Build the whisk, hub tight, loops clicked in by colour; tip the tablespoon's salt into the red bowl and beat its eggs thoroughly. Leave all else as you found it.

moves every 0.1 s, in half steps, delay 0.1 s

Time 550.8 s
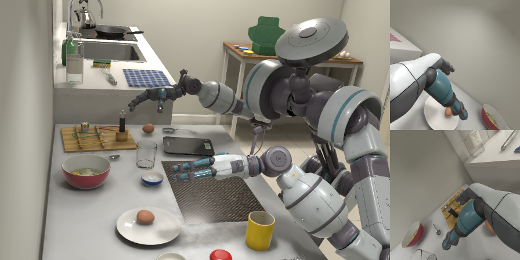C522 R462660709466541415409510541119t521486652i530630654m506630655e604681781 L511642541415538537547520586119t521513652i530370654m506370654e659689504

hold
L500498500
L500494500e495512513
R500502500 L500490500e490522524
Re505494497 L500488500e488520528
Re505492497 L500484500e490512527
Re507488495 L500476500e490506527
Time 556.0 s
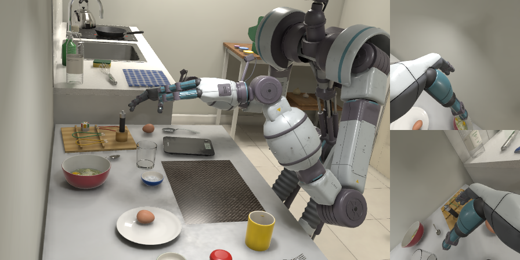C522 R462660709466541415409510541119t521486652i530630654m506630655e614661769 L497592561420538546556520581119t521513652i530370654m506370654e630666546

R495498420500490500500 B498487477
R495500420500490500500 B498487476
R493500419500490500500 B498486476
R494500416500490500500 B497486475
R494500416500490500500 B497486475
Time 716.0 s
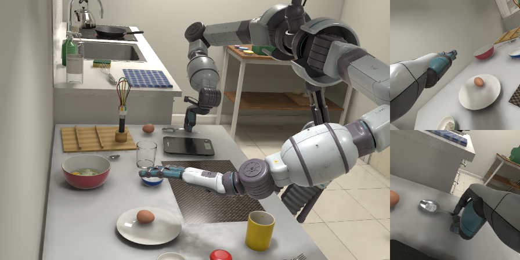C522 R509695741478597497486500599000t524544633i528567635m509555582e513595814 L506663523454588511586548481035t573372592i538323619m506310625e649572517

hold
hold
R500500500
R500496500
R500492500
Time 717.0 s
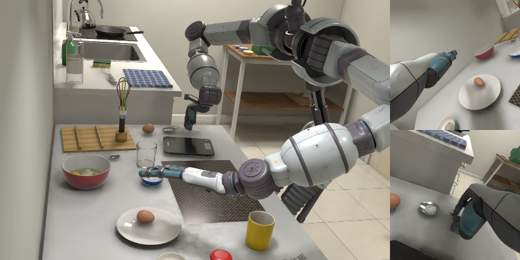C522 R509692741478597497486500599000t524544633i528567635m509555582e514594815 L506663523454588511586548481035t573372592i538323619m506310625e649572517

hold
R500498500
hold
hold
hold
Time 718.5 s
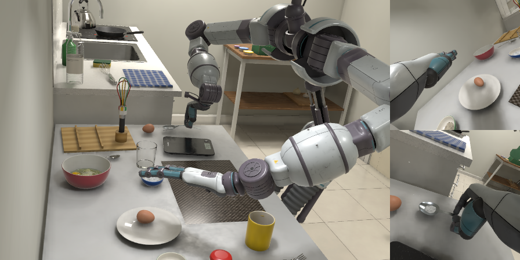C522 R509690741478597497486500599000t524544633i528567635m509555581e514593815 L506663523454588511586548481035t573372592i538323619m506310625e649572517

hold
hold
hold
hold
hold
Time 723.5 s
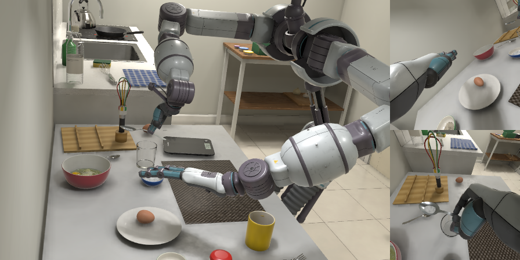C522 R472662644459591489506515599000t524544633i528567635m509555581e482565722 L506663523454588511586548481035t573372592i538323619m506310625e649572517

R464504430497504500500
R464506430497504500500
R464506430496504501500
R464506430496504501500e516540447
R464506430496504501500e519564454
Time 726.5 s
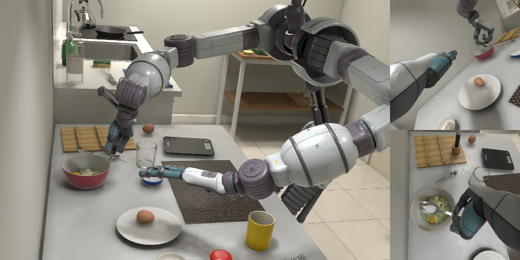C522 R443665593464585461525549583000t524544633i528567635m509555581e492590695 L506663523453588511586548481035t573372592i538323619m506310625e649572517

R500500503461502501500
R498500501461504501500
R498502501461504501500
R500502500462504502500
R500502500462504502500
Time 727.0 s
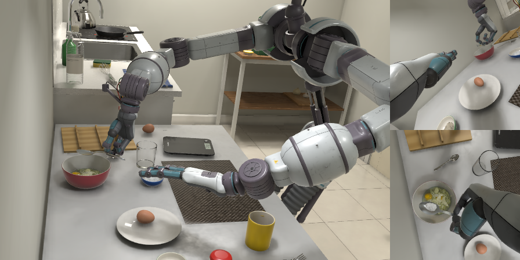C522 R442664593462567436527574561000t524544633i528567635m509555581e487598715 L506663523453588511586548481035t573372592i538323619m506310625e649572517

R498502501462504502500
R498502501461506504500
R500504500461506504500
R503504500462506505500
R501504502462506505500
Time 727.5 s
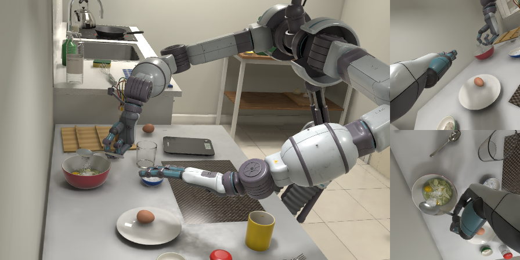C522 R442663592457541420528591532000t524544633i528567635m509555581e489609732 L506663523454588511586548481035t573372592i538323619m506310625e649572517

R501504502462508505500
R500506500463508507500
R502506499463508507500
R502506499463508507500
R502504499466508507500
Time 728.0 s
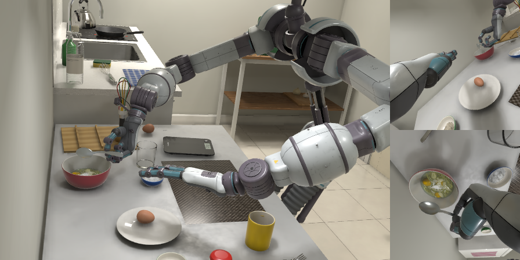C522 R442662592450512414525597499000t524544633i528567635m509555581e496623744 L506663523454588511586548481035t573372592i538323619m506310625e649572517

R502504499472506505500
R500502500478504503500
R500502500485502503500
hold
hold
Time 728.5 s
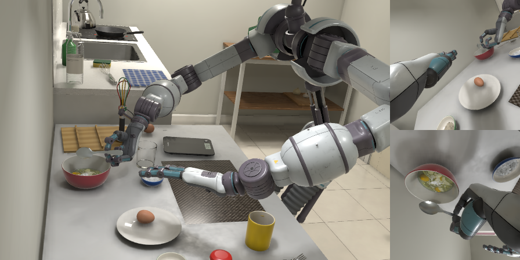C522 R441661592446491416521595476000t524544633i528567635m509555581e503635748 L506663523454588511586548481035t573372592i538323619m506310625e649572517

hold
hold
hold
hold
hold
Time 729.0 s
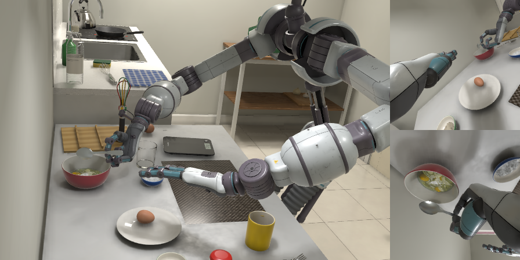C522 R441662592446490416520595476000t524544633i528567635m509555581e504635748 L506663523454588511586548481035t573372592i538323619m506310625e649572517

hold
hold
hold
hold
hold
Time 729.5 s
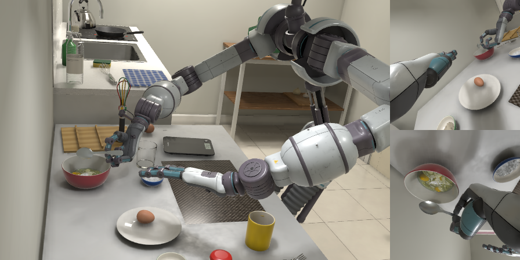C522 R441662592446490416520595476000t524544633i528567635m509555581e504635748 L506663523454588511586548481035t573372592i538323619m506310625e649572517

hold
hold
hold
hold
hold
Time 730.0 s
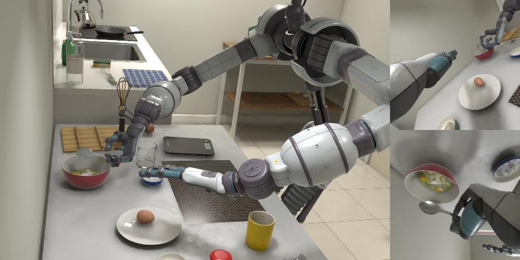C522 R441662592446490416520595476000t524544633i528567635m509555581e504635748 L506663523454588511586548481035t573372592i538323619m506310625e649572517

hold
hold
hold
hold
hold
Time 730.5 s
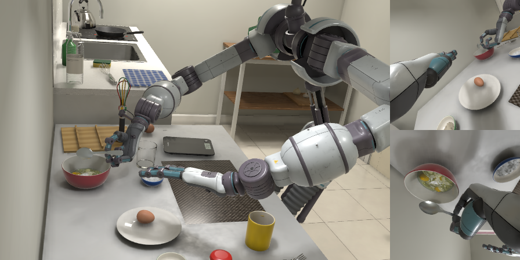C522 R441662592446490416520595476000t524544633i528567635m509555581e504635748 L506663523454588511586548481035t573372592i538323619m506310625e649572517

hold
hold
hold
hold
hold
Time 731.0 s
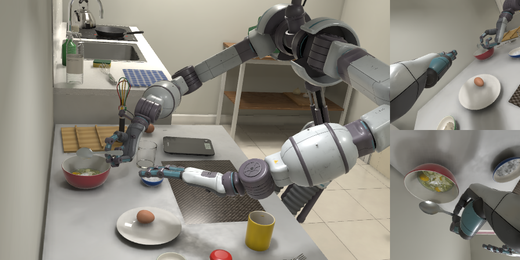C522 R441662592446490416520595476000t524544633i528567635m509555581e504635748 L506663523454588511586548481035t573372592i538323619m506310625e649572517

hold
hold
hold
hold
hold
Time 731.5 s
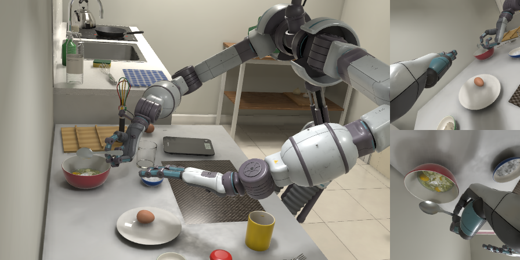C522 R441662592446490416520595476000t524544633i528567635m509555581e504635748 L506663523454588511586548481035t573372592i538323619m506310625e649572517

hold
hold
hold
hold
hold
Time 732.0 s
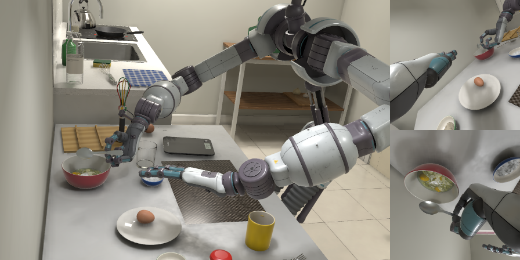C522 R441662592446490416520595476000t524544633i528567635m509555581e504635748 L506663523454588511586548481035t573372592i538323619m506310625e649572517

hold
hold
hold
hold
hold
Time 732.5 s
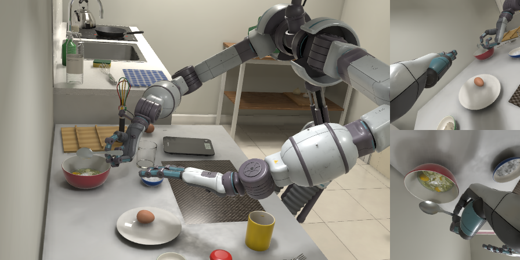C522 R441662592446490416520595476000t524544633i528567635m509555581e504635748 L506663523454588511586548481035t573372592i538323619m506310625e649572517

hold
hold
hold
hold
hold
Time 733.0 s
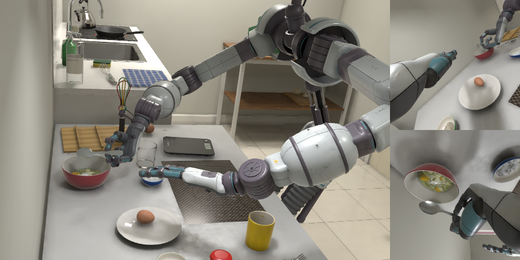C522 R441662592446490416520595476000t524544633i528567635m509555581e504635748 L506663523454588511586548481035t573372592i538323619m506310625e649572517

hold
hold
hold
hold
hold
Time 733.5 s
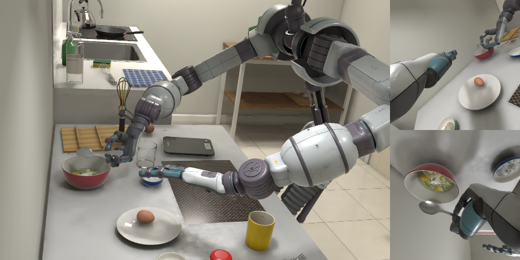C522 R441662592446490416520595476000t524544633i528567635m509555581e504635748 L506663523454588511586548481035t573372592i538323619m506310625e649572517

hold
hold
hold
hold
hold
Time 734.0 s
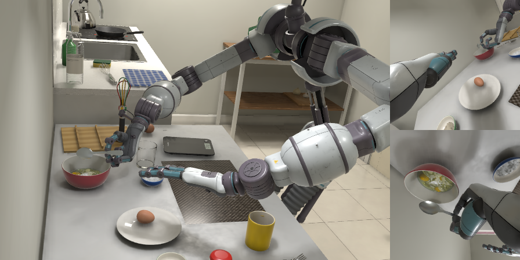C522 R441662592446490416520595476000t524544633i528567635m509555581e504635748 L506663523454588511586548481035t573372592i538323619m506310625e649572517

hold
hold
hold
hold
hold
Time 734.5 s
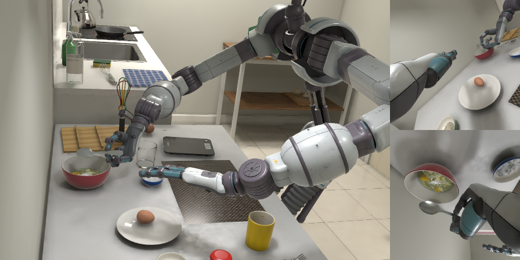C522 R441662592446490416520595476000t524544633i528567635m509555581e504635748 L506663523454588511586548481035t573372592i538323619m506310625e649572517

hold
hold
hold
hold
hold
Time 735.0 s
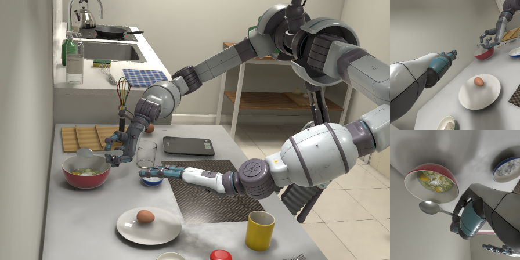C522 R441662592446490416520595476000t524544633i528567635m509555581e504635748 L506663523454588511586548481035t573372592i538323619m506310625e649572517

hold
hold
hold
hold
hold
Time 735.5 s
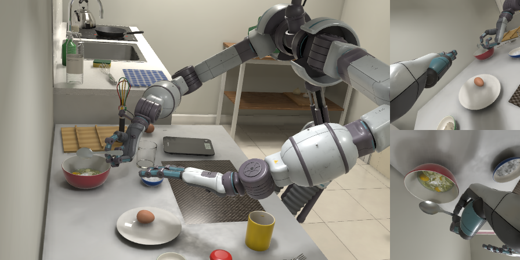C522 R441662592446490416520595476000t524544633i528567635m509555581e504635748 L506663523454588511586548481035t573372592i538323619m506310625e649572517

hold
hold
hold
hold
hold
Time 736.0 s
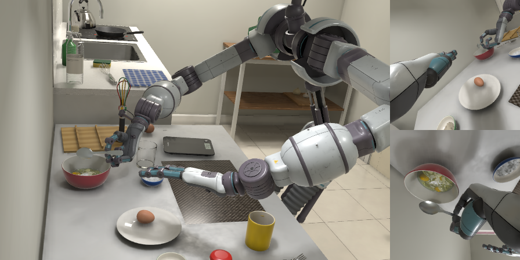C522 R441662592446490416520595476000t524544633i528567635m509555581e504635748 L506663523454588511586548481035t573372592i538323619m506310625e649572517

hold
hold
hold
hold
hold
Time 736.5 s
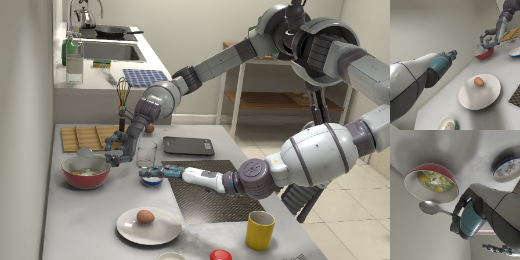C522 R441662592446490416520595476000t524544633i528567635m509555581e504635748 L506663523454588511586548481035t573372592i538323619m506310625e649572517

hold
hold
hold
hold
hold
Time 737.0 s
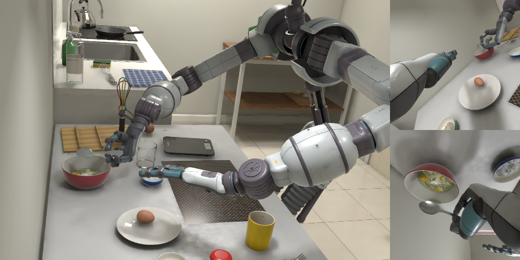C522 R441662592446490416520595476000t524544633i528567635m509555581e504635748 L506663523454588511586548481035t573372592i538323619m506310625e649572517

hold
hold
hold
hold
hold
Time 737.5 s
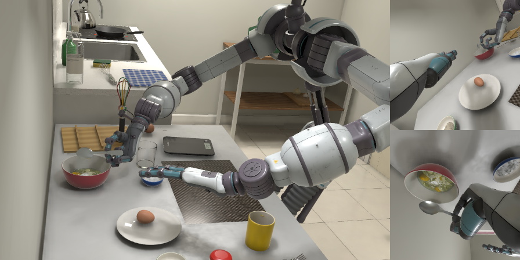C522 R441662592446490416520595476000t524544633i528567635m509555581e504635748 L506663523454588511586548481035t573372592i538323619m506310625e649572517

hold
hold
hold
hold
hold
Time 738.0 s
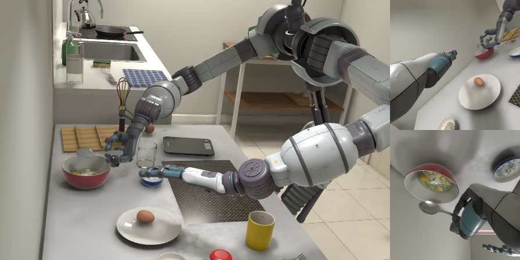C522 R441662592446490416520595476000t524544633i528567635m509555581e504635748 L506663523454588511586548481035t573372592i538323619m506310625e649572517

hold
hold
hold
hold
hold
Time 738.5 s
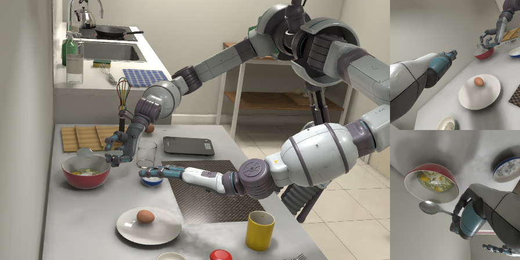C522 R441662592446490416520595476000t524544633i528567635m509555581e504635748 L506663523454588511586548481035t573372592i538323619m506310625e649572517

hold
hold
hold
hold
hold
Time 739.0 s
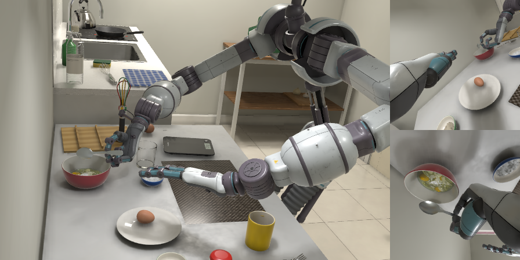C522 R441662592446490416520595476000t524544633i528567635m509555581e504635748 L506663523454588511586548481035t573372592i538323619m506310625e649572517

hold
hold
hold
hold
hold
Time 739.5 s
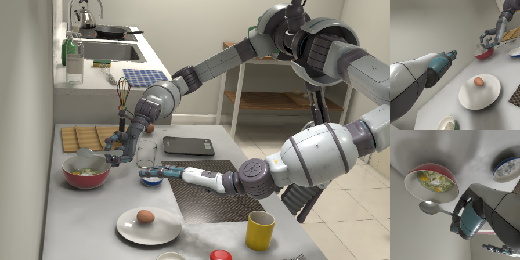C522 R441662592446490416520595476000t524544633i528567635m509555581e504635748 L506663523454588511586548481035t573372592i538323619m506310625e649572517

hold
hold
hold
hold
hold
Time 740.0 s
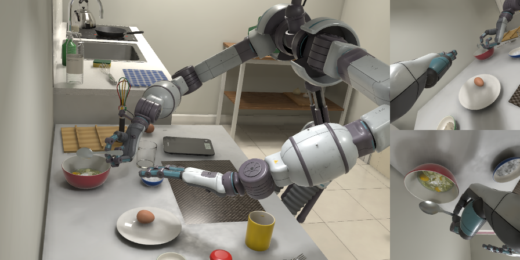C522 R441662592446490416520595476000t524544633i528567635m509555581e504635748 L506663523454588511586548481035t573372592i538323619m506310625e649572517

hold
hold
hold
R500500500509500499500
R500498500518498497500
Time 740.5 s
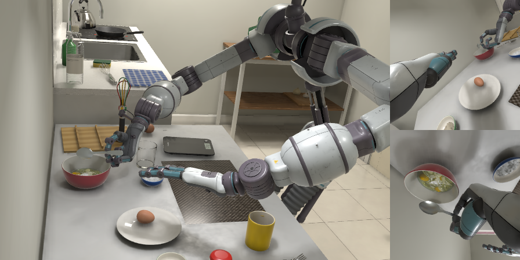C522 R441662592446490416520595476000t524544633i528567635m509555581e504635748 L506663523454588511586548481035t573372592i538323619m506310625e649572517

R500494500527494496500e463446487
R501498502533492494500
R498496501535492494500
R500498500537492493500
R505496504538490495500
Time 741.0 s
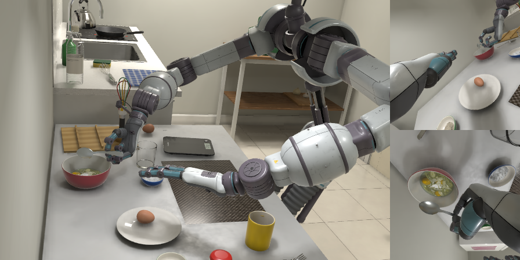C522 R442662592450511414524597499000t524544633i528567635m509555581e496623744 L506663523454588511586548481035t573372592i538323619m506310625e649572517

R513496511538490498500e469436470
R518496519539488499500e473440475
R522494524539488499500e478446476
R527494530537488500500e482452481
R531494537537490500500
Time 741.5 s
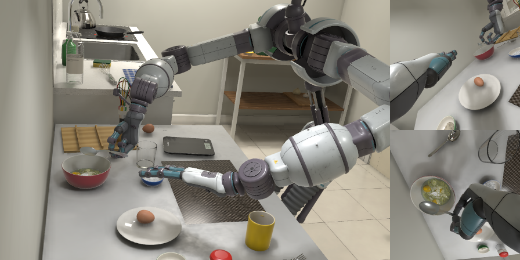C522 R445662596458540418523592533000t524544633i528567635m509555581e489609738 L506663523454588511586548481035t573372592i538323619m506310626e649572517

R534496552538490502500
R538492564538490502500
R542494576538492502500
R543492580538492502500
R544494582540492504500
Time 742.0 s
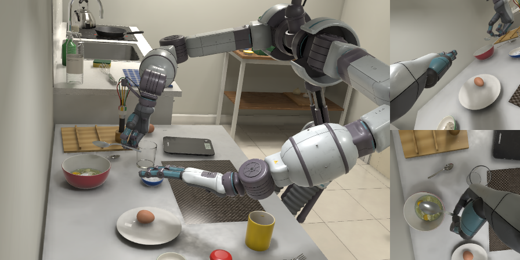C522 R455662611464563432517577562000t524544633i528567635m509555581e485598739 L506663523453588511586548481035t573372592i538323619m506310625e649572517

R544492582540492504500
R544494582540494504500
R544496582540494504500
R545498581540494504500
R547500579541496505500e490448493
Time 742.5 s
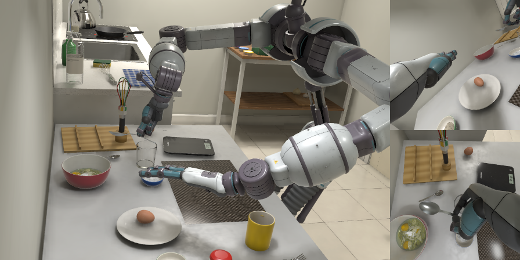C522 R466661633464581454509552585000t524544633i528567635m509555581e483589743 L506663523453588511586548481035t573372592i538323619m506310625e649572517

R547504579539496506500e487412478
R545508581539496506500e488390467
R547510582535496504500e493408470
R549514586530496503500e498428480
R548518591521496502500e500444503
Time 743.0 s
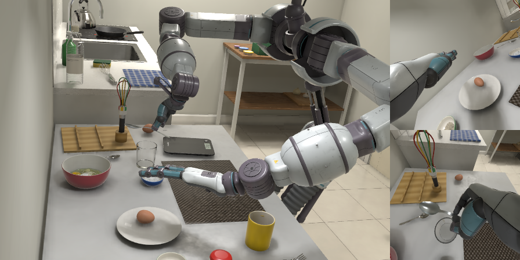C522 R477663655460589480502523597000t524544633i528567635m509555581e481569739 L506663523453588511586548481035t573372592i538323619m506310625e649572517

R545514591513496501500e503466528
R548514591506494498500e504490551
R548516591506494498500e504502561
R546516592504494499500e507504564
R545514591503496498500e509502565
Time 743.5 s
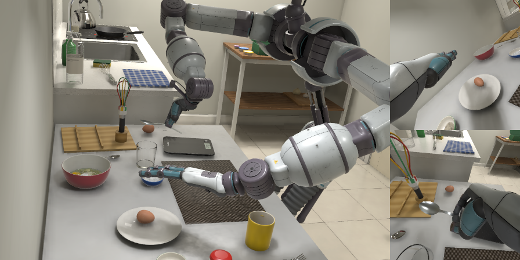C522 R489667679459590487497512599000t524544633i528567635m509555581e482562748 L506663523454588511586548481035t573372592i538323619m506310625e649572517

R544516589503496498500e509500565
R541518591505494497500e513508567
R536522592507494495500e517522579
R532526593507496493500
R529530592507496493500
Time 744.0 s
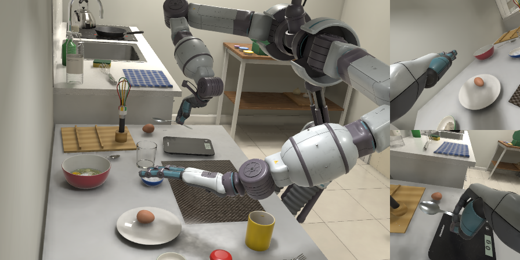C522 R499671703461591488491509599000t524544633i528567635m509555581e485564766 L506663523453588511586548481035t573372592i538323619m506310625e649572517

R525530590507496493500
R524532586509496491500
R523530580509496491500
R518530570506496491500e534522572
R514530564506498491500e539530575
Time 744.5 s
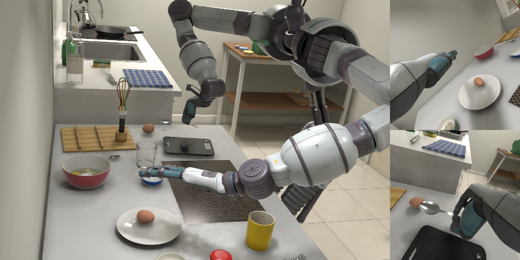C522 R506680726468595493488504599000t524544633i528567635m509555581e491567785 L506663523453588511586548481035t573372592i538323619m506310625e649572517

R512532555506500491500e538536566
R507532544504498492500e536536553
R505534531504498492500e525532539
R501528519504500495500e519530526
R501516509e510522515
